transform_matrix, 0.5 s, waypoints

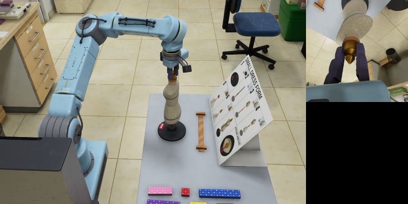R 325 -363 320, 1 0 -100, -76 64 -1, 22. Base. Camera -571 -374 971, 75 7 -66, 7 -100 -3
matrix: -0.645 -0.764 0.013 0.325 -0.764 0.645 0.005 -0.363 -0.012 -0.007 -1.000 0.320; gripper: 0.022
base: 0.000 0.000 0.000

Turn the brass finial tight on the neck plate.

matrix: -0.480 -0.877 0.009 0.321 -0.877 0.480 0.003 -0.364 -0.007 -0.006 -1.000 0.320; gripper: 0.034
